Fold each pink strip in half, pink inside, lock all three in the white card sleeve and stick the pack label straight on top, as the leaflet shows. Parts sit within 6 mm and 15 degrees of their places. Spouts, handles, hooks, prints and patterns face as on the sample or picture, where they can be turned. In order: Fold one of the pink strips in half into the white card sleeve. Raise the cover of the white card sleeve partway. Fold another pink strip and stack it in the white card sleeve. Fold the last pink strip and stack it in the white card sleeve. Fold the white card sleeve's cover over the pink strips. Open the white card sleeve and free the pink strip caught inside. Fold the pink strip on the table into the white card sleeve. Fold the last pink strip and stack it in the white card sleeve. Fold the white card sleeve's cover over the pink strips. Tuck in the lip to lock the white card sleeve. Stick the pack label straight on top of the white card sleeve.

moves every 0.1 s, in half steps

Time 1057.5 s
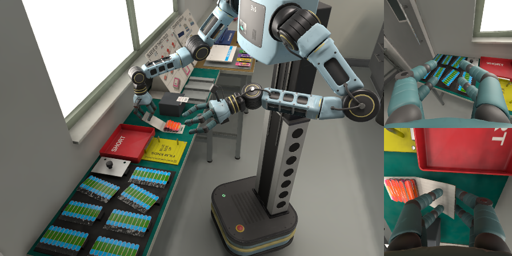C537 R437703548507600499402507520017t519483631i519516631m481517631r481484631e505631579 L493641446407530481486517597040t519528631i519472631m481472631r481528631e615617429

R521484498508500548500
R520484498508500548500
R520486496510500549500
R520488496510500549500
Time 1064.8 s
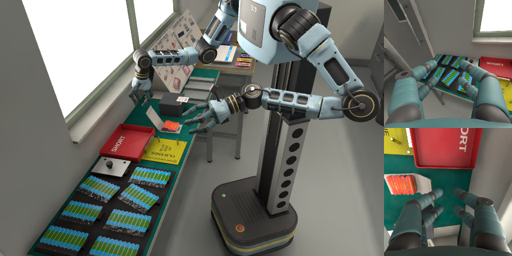C537 R433682549483598504404483520018t519483631i519517631m481517631r481483631e510635581 L492641446407530481486517597040t519528631i519472631m481472631r481528631e615617429

R488496505
hold
R502498501500500500500
hold
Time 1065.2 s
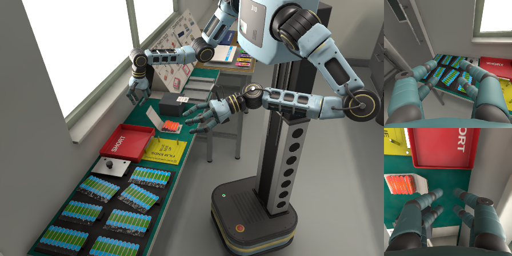C537 R431682550486599502403486521018t519483631i519517631m481517631r481483631e508634580 L493641447407530481486517597040t519528631i519472631m481472631r481528631e615617429

hold
Rt500481500r500488500
R501498502t500471502r500482503
Rt500468501r500482502
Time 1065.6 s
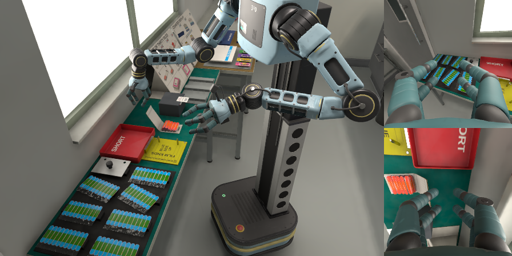C537 R431682549487599502403486520032t519469632i519517631m481517631r481476632e508634580 L493641446407530481486517597040t519528631i519472631m481472631r481528631e615617429

Rt500475499r500482501
Rr500481499
Rr500481499
Rr500484498
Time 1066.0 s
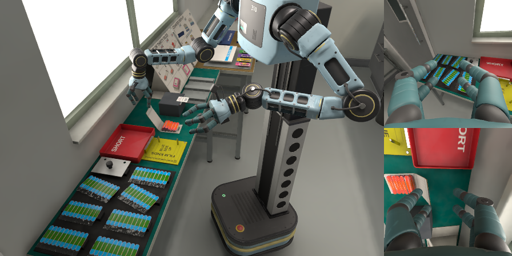C537 R431682550487599502403486520055t519446631i519517631m481517631r481457633e508634580 L493641446407530481486517597040t519528631i519472631m481472631r481528631e615617429

hold
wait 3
Rr500499500
hold
hold
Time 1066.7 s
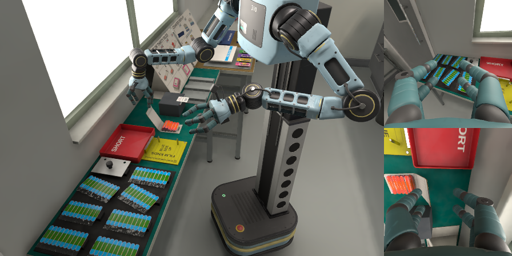C537 R431682550487599502403486520057t519445631i519517631m481517631r481444631e508634580 L493641446407530481486517597040t519528631i519472631m481472631r481528631e615617429

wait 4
R484500504501500498500
R468504509499500496500
R453512511498500493500
R452518513499500491500
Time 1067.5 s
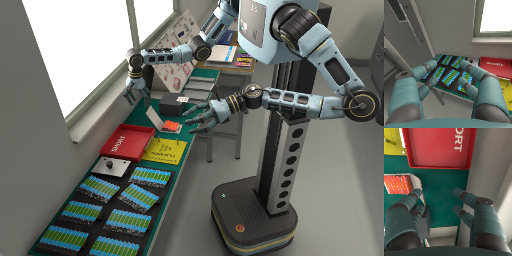C537 R426683550489599502403489521057t519444631i519517631m481517631r481444631e503630579 L493641446407530481486517597040t519528631i519472631m481472631r481528631e615617429

R467530507
R486538504
R502540501
R508536502
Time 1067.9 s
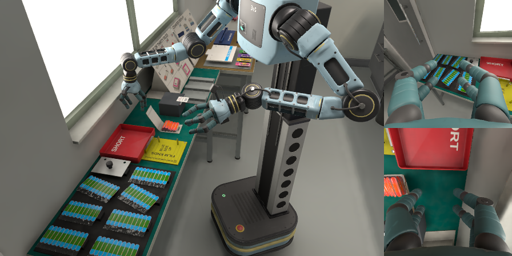C537 R422688551492600502403492521057t519444631i519517631m481517631r481444631e499626576 L493641446407530481486517597040t519528631i519472631m481472631r481528631e615617429

R506524502
R504514501
hold
hold
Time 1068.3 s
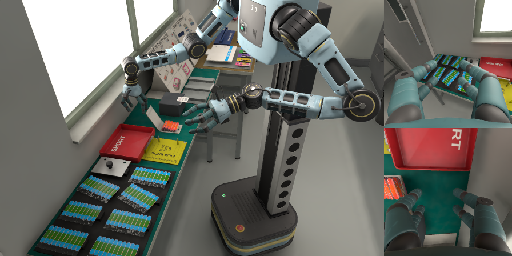C537 R423692551492600502403491521057t519444631i519517631m481517631r481444631e499627576 L493641446407530481486517597040t519528631i519472631m481472631r481528631e615617429

hold
hold
R513494500
R526488497
R535484494
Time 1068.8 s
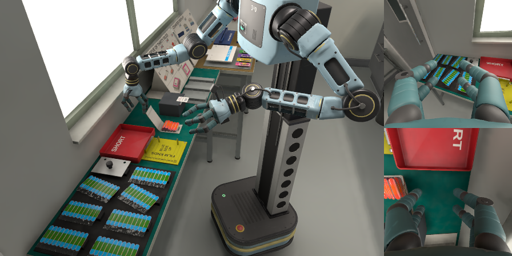C537 R424691551491600502403491521057t519444631i519517631m481517631r481444631e500628577 L493641446407530481486517597040t519528631i519472631m481472631r481528631e615617429

R540484493
R542484494
R542486494
R542488494
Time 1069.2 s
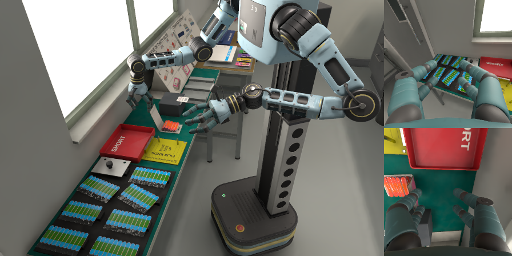C537 R431689550491600502403491521057t519444631i519517631m481517631r481444631e506633579 L493641446407530481486517597040t519528631i519472631m481472631r481528631e615617429

R542492492
R544494493
R544496493
R542498494
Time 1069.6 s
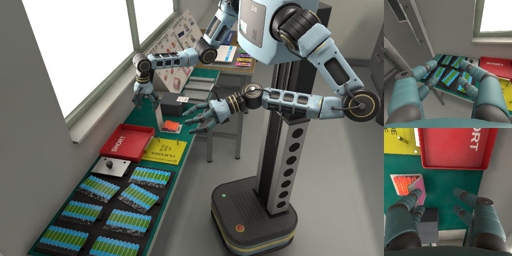C537 R438687548491600502403491521057t519444631i519517631m481517631r481444631e512636580 L493641446407530481486517597040t519528631i519472631m481472631r481528631e615617429

R535500494
R524500497
R513500500
hold
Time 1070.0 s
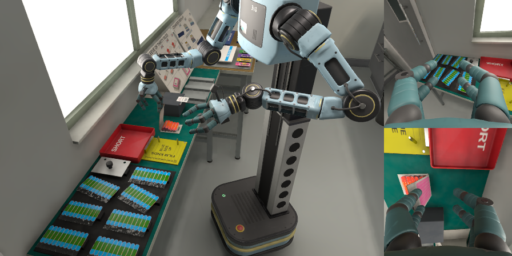C537 R442687547491600502403491521057t519444631i519517631m481517631r481444631e515638580 L493641446407530481486517597040t519528631i519472631m481472631r481528631e615617429

hold
hold
R515502498t500501500i500538500m500538500r500501500
R531506495
R544512493
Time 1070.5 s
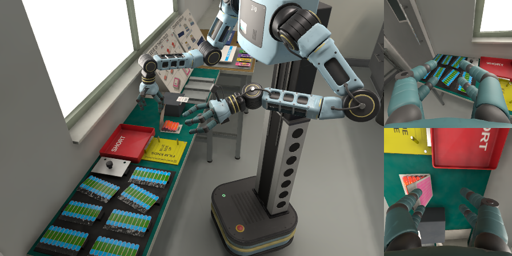C537 R444688547491600502403491521078t519445631i519539633m481539633r481445631e517639581 L493641446407530481486517597040t519528631i519472631m481472631r481528631e615617429

R548516492
R548520492
R547524491
R544530493499500498500
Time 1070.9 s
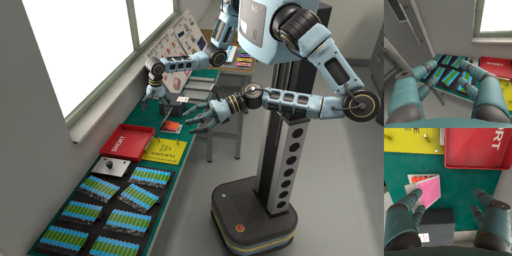C537 R452691545491600502403491521093t519445631i519554631m481554631r481445631e523641582 L493641446407530481486517597040t519528631i519472631m481472631r481528631e615617429

R542534494
R535534494t500499500
R528530496499500498500
R520520498
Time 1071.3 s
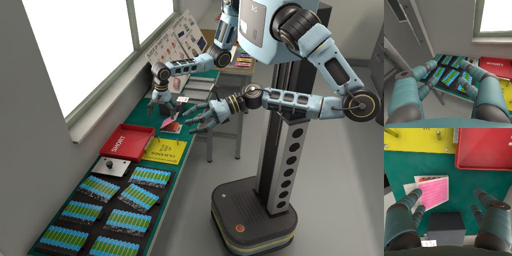C537 R458697544493600501402492521094t519445631i519555631m481555631r481445631e528642582 L493641446407530481486517597040t519528631i519472631m481472631r481528631e615617429

hold
hold
hold
hold
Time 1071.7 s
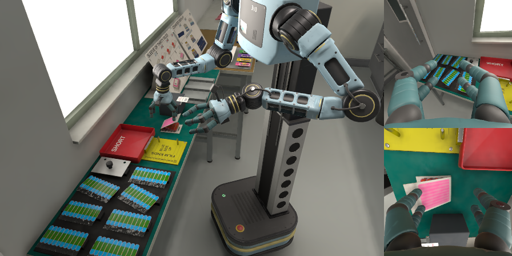C537 R459698543493600501402493521094t519445631i519555631m481555631r481445631e528643582 L493641446407530481486517597040t519528631i519472631m481472631r481528631e615617429

R508512500
R513524500501500498500
R515534498
R515538500499500498500
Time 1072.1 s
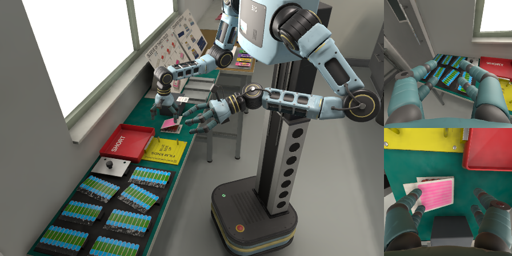C537 R461702543494600501402494521094t519444631i519555631m481555631r481445631e529643582 L493641446407530481486517597040t519528631i519472631m481472631r481528631e615617429

R513538500499500498500t500501500
R508536500499500498500
R506530500499500498500
R504526501
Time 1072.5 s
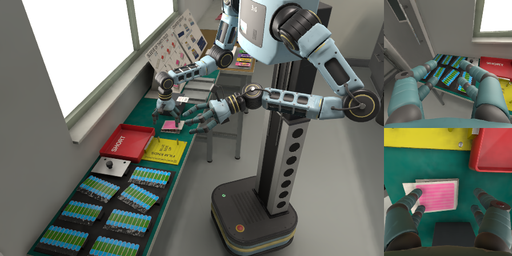C537 R462708543496600501402496521094t519445631i519555631m481555631r481445631e529643581 L493641446407530481486517597040t519528631i519472631m481472631r481528631e615617429

hold
R501508502
hold
hold
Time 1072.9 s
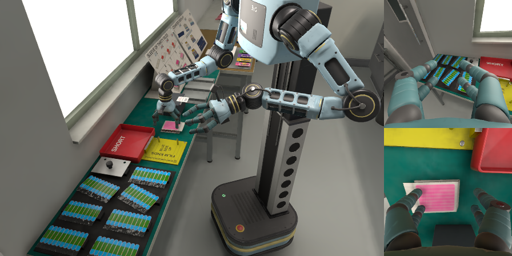C537 R462709543496600501402496521094t519445631i519555631m481555631r481445631e529643581 L493641446407530481486517597040t519528631i519472631m481472631r481528631e615617429

hold
hold
R509498499492500498500
R518494497485500495500
R524496497476500497500
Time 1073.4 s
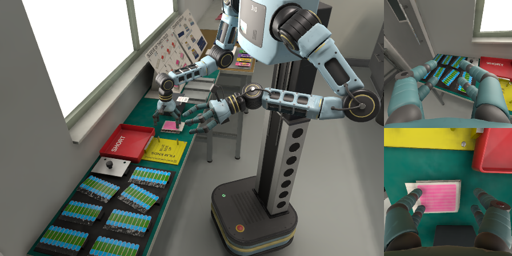C537 R463709542497600497402498521094t519445631i519555631m481555631r481445631e530643582 L493641446407530481486517597040t519528631i519472631m481472631r481528631e615617429

R523498499473500500500
R518500501479500502500
hold
hold
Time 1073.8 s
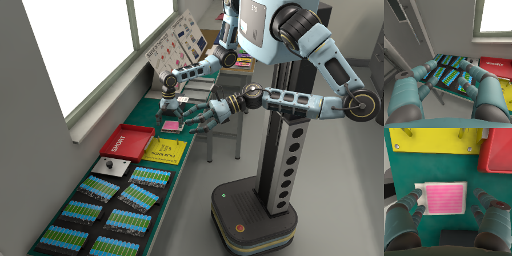C537 R466709542497599485402500521094t519445631i519555631m481555631r481445631e535644584 L493641447407530481486517597040t519528631i519472631m481472631r481528631e615617429

hold
hold
R503504503487500500500
R505508504475498501500
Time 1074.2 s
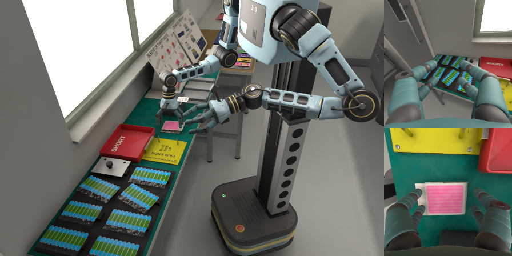C537 R466709542497599484402501521094t519445631i519555631m481555631r481445631e536644585 L493641446407530481486517597040t519528631i519472631m481472631r481528631e615617429

R507510504464498502500
R508512507459498504500
R508512509462500509500
R508512509467504513500
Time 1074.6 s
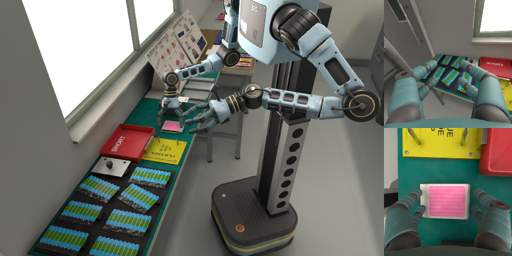C537 R467711542496593462402504519094t519445631i519555631m481555631r481445631e540644589 L493641447407530481486517597040t519528631i519472631m481472631r481528631e615617429

R506508508478504512500
hold
hold
hold
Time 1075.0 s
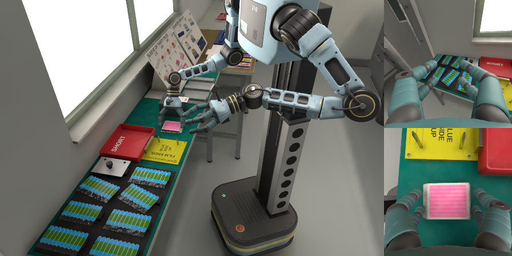C537 R468712542491588454402501521094t519445631i519555631m481555631r481444631e543644590 L493641446407530481486517597040t519528631i519472631m481472631r481528631e615617429

R500502500
hold
Rr500502501
hold
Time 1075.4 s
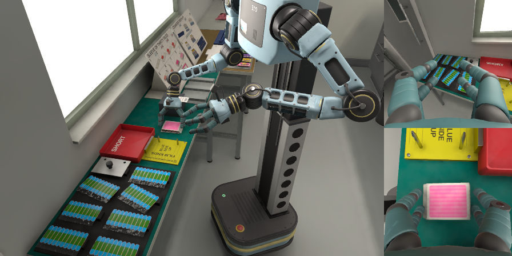C537 R468712542491588454402501521094t519445631i519555631m481555631r481444631e543644590 L493641446407530481486517597040t519528631i519472631m481472631r481528631e615617429

Rt500502500i500499500m500499500
R500500500500498500500t500506501i500492501m500491501r500510501
R500498500499498498500t500507501i500490501m500489501r500511501
R500498500499498496500t500506501i500491501m500489501r500512501
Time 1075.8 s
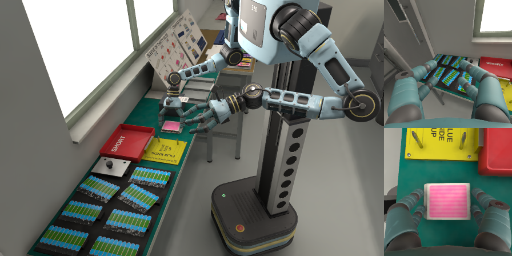C537 R468712542492588454402501520084t519450632i519550632m481553631r481446631e543644590 L493641446407530481486517597040t519528631i519472631m481472631r481528631e615617429

R500496500498498493500
R500498500499498496500t500497499i500504499m500499500r500502500
hold
R502500501501500502500
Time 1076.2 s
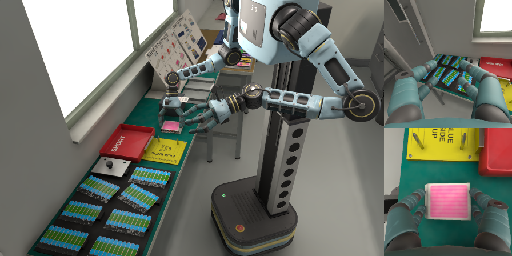C537 R467711542495588453402504519082t519450631i519548632m481552631r481447631e541644590 L493641446407530481486517597040t519528631i519472631m481472631r481528631e615617429

R503502503500502506500r500503500
R503502503500504506500m500498501
R503502503500504506500i500501500r500504501
R501502502501502504500r500504501
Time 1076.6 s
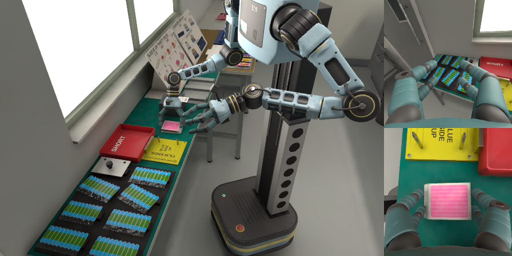C537 R468712542491588454402501521086t519448631i519551631m481553631r481447630e543644590 L493641446407530481486517597040t519528631i519472631m481472631r481528631e615617429

Rm500497500r500504501
Rr500504501
Rm500496500
Rr500505501
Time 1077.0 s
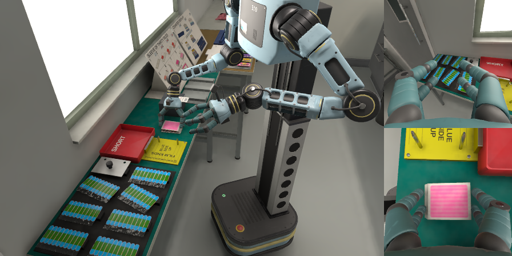C537 R468712542491588454402500521086t519448631i519551631m481552631r481447631e543644590 L493641446407530481486517597040t519528631i519472631m481472631r481528631e615617429

hold
hold
Rr500505501
hold
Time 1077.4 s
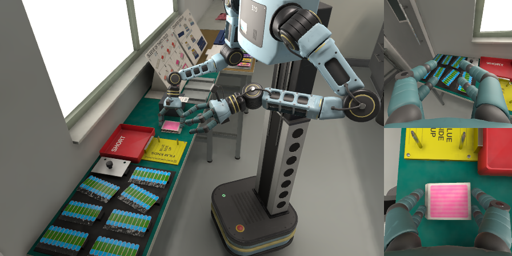C537 R468712542491588454402501521087t519448631i519552631m481552631r481448631e543644590 L493641446407530481486517597040t519528631i519472631m481472631r481528631e615617429

Rt500499500i500502500m500497501r500504501
hold
R500500500500500500500m500498501
R500500500499498498500
R500498500499496496500r500503501
R500498500499496496500
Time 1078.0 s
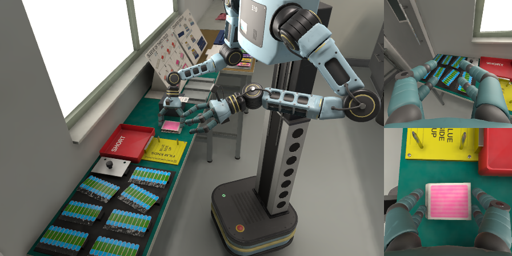C537 R468712542493588453402502520089t519448631i519553631m481553631r481448631e542644590 L493641446407530481486517597040t519528631i519472631m481472631r481528631e615617429

R500498500499496496500
R501498498497496495500
R501496498498496493500
Rm500497500
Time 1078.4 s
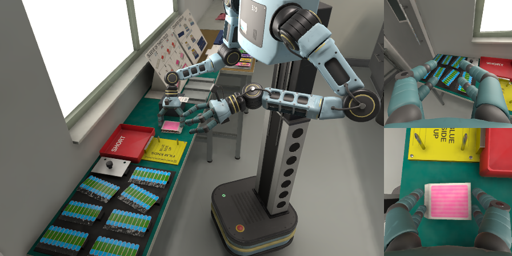C537 R468711542497588453402506518089t519448631i519553631m481553631r481447631e541644590 L493641446407530481486517597040t519528631i519472631m481472631r481528631e615617429

R500498500r500503500
hold
hold
hold
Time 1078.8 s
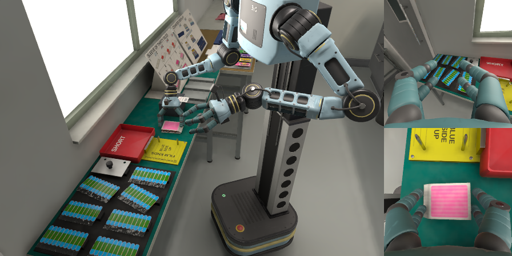C537 R467711542498588453402507517089t519448631i519553631m481553631r481447631e540644590 L493641446407530481486517597040t519528631i519472631m481472631r481528631e615617429

hold
Rt500502500i500497500m500498500r500502500
Rt500505501i500493501m500492501r500508501
Rt500512501i500483501m500482501r500518501
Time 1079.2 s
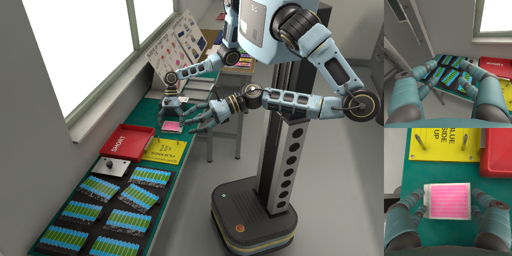C537 R467711542498588453402507517083t519451631i519549632m481552631r481448631e540644590 L493641446407530481486517597040t519528631i519472631m481472631r481528631e615617429

Rt500517500i500474500m500471500r500529500
Rt500498499i500503499m500498500r500501500
Rt500492499
R502502501i500515498
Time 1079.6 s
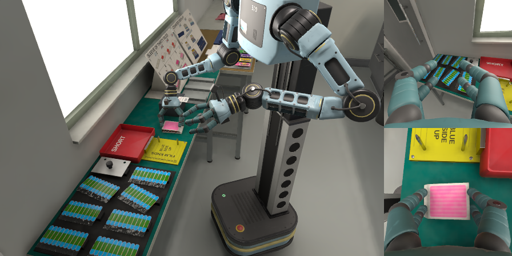C537 R468711542498588453402507517077t519453631i519545632m481550631r481449631e539644590 L493641446407530481486517597040t519528631i519472631m481472631r481528631e615617429

Ri500509499r500501500
Ri500503500m500501500r500502500
Rm500500499
Ri500499500m500500499
Ri500499500m500499500r500503500
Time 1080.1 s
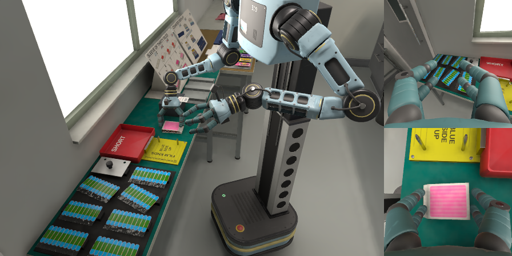C537 R468711542498588453402507517084t519450631i519550631m481550631r481449631e539644590 L493641446407530481486517597040t519528631i519472631m481472631r481528631e615617429

hold
Rm500500501
R500502500499500498500
R500502500499498498500r500503501
R500502500499498496500
R500502500499498498500r500504501
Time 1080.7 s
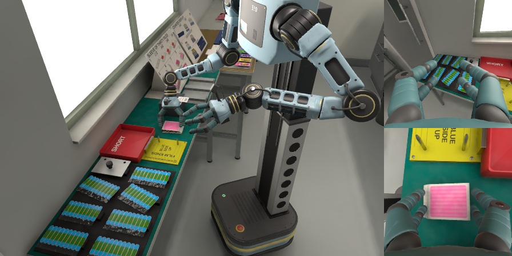C537 R468711542500588452402509517084t519450631i519550631m481551631r481449631e538644590 L493641446407530481486517597040t519528631i519472631m481472631r481528631e615617429

R500502500499498498500m500499500
Rr500504501
hold
hold
Rt500502500i500497500m500497500r500505500
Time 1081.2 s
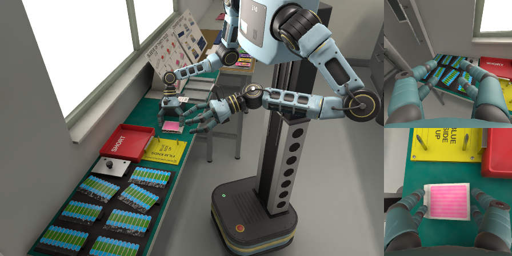C537 R468711542501588452402510516084t519450631i519550631m481551631r481450631e538644590 L493641446407530481486517597040t519528631i519472631m481472631r481528631e615617429

Rt500507501i500490501m500490501r500511501
hold
Rt500499500i500501500m500498500r500501500
Rm500498500r500501500
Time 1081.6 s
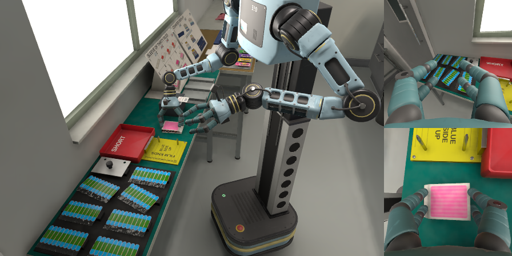C537 R467711542501588452402510516072t519456632i519544632m481550631r481451631e538644590 L493641446407530481486517597040t519528631i519472631m481472631r481528631e615617429

Rt500496499m500498500
Ri500503499m500497500r500503500
hold
Rr500504500
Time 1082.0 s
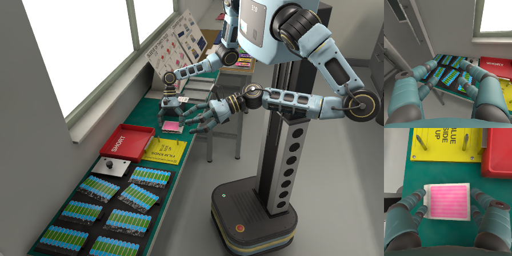C537 R467711542501588452402510516080t519452631i519548631m481550631r481450631e538644590 L493641446407530481486517597040t519528631i519472631m481472631r481528631e615617429

R500502500m500496501r500504501
R498502501i500499500r500505501
R496502501
R495502503m500496501
Rm500496501r500506501
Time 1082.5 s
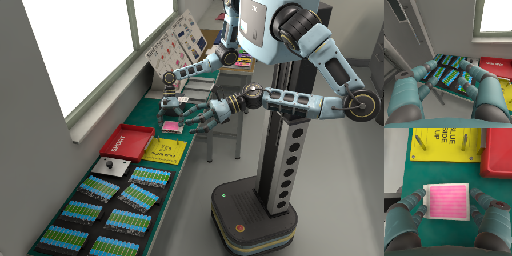C537 R467711542501588452402510516080t519452631i519548631m481548631r481449631e537644590 L493641446407530481486517597040t519528631i519472631m481472631r481528631e615617429

Rr500507501
Rr500508501
Rr500509501
Rm500498500
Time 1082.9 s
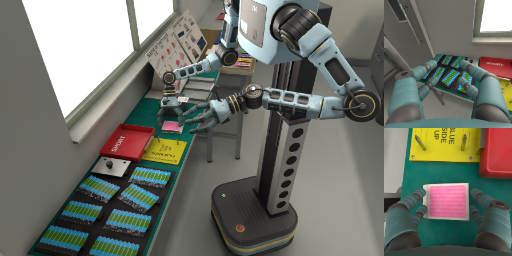C537 R467711542501588452402510516080t519452631i519548631m481547631r481449631e537644590 L493641446407530481486517597040t519528631i519472631m481472631r481528631e615617429

Rr500510501
R500502500500498500500t500493500i500507500m500506500r500503501
R503500497500492500500m500507500r500502501
R507498496499492502500m500508500r500501501
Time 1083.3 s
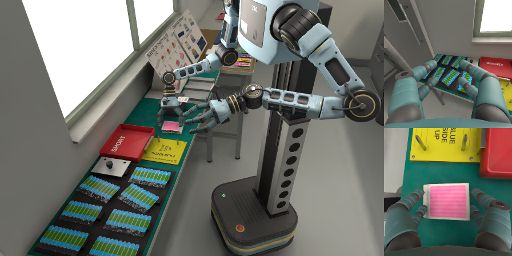C537 R467711542502588452402510515089t519447631i519552631m481550631r481449631e537644590 L493641446407530481486517597040t519528631i519472631m481472631r481528631e615617429

R509500497499494504500m500507500r500500501
R511500499500500506500m500504500r500499501
R510502501501504509500m500501500r500498501
R508502500501504509500m500499500r500498501
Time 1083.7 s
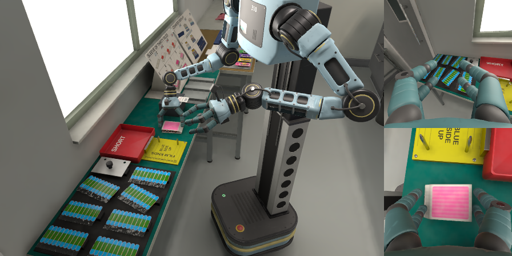C537 R468711541500588453401507513093t519445631i519555631m481556631r481448632e539644590 L493641446407530481486517597040t519528631i519472631m481472631r481528631e615617429

R506502502501504509500r500498500
Rr500498500
hold
Rr500499499
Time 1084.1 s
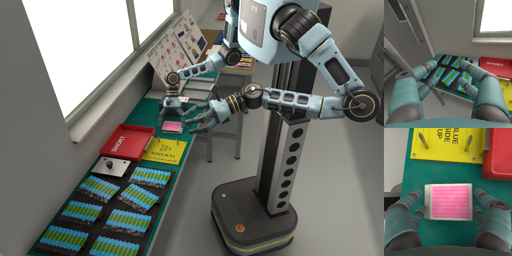C537 R469711541496588453401503515093t519445631i519555631m481556631r481446632e541644591 L493641446407530481486517597040t519528631i519472631m481472631r481528631e615617429

Rr500499499
hold
hold
hold
